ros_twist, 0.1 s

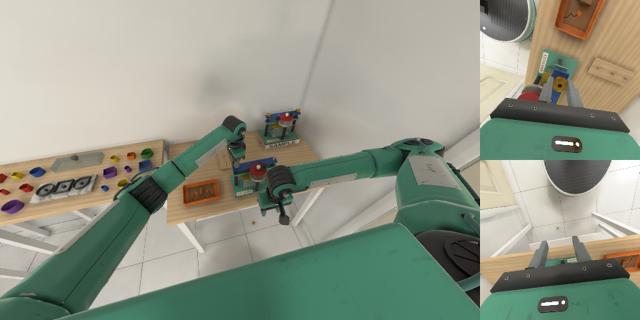R 359 -199 986, 0 0 -100, -1 100 0, 50. L 617 -116 1005, 0 0 -100, 98 18 0, 27. Base. Camera 132 -21 1586, 64 -16 -75, -24 -97 0

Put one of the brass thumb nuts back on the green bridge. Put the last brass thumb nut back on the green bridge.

right_twist: {linear: {x: 0.000, y: 0.000, z: 0.000}, angular: {x: 0.00, y: 0.00, z: 0.00}}
right_gripper: {position: 0.050}
left_twist: {linear: {x: 0.000, y: 0.000, z: 0.000}, angular: {x: 0.00, y: 0.00, z: 0.00}}
left_gripper: {position: 0.000}
cmd_vel: {linear: {x: 0.000, y: 0.000}, angular: {z: 0.00}}
